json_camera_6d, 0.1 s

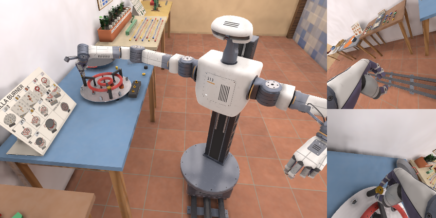R -552 -235 1421, 1 78 63, -63 -48 61, 10, tips 15 29 124, 16 64 125, 7 43 71, -10 40 63, -21 39 56. L 435 204 693, 0 77 63, 83 -35 43, 25, tips 15 -27 124, 24 -67 126, 7 -67 126, -10 -40 66, -21 -40 60. Base. Camera 819, -1 -78 -63
{"right": {"position": [-0.552, -0.235, 1.421], "rotation": [-0.776, 0.404, -0.485, -0.631, -0.479, 0.610], "gripper": 0.010, "thumb": [0.015, 0.029, 0.124], "index": [0.016, 0.064, 0.125], "middle": [0.007, 0.043, 0.071], "ring": [-0.010, 0.040, 0.063], "little": [-0.021, 0.039, 0.056]}, "left": {"position": [0.435, 0.204, 0.693], "rotation": [-0.554, -0.527, 0.644, 0.833, -0.351, 0.429], "gripper": 0.025, "thumb": [0.015, -0.027, 0.124], "index": [0.024, -0.067, 0.126], "middle": [0.007, -0.067, 0.126], "ring": [-0.010, -0.040, 0.066], "little": [-0.021, -0.040, 0.060]}, "base": [0.000, 0.000, 0.000]}

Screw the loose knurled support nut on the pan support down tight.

{"right": {"position": [-0.552, -0.235, 1.421], "rotation": [-0.776, 0.403, -0.484, -0.630, -0.479, 0.611], "gripper": 0.015, "thumb": [0.017, 0.025, 0.124], "index": [0.015, 0.069, 0.125], "middle": [0.007, 0.043, 0.071], "ring": [-0.010, 0.040, 0.062], "little": [-0.021, 0.039, 0.057]}, "left": {"position": [0.435, 0.204, 0.693], "rotation": [-0.554, -0.527, 0.644, 0.833, -0.351, 0.429], "gripper": 0.025, "thumb": [0.015, -0.026, 0.125], "index": [0.024, -0.067, 0.126], "middle": [0.007, -0.067, 0.126], "ring": [-0.010, -0.040, 0.066], "little": [-0.022, -0.040, 0.059]}, "base": [0.000, 0.000, 0.000]}
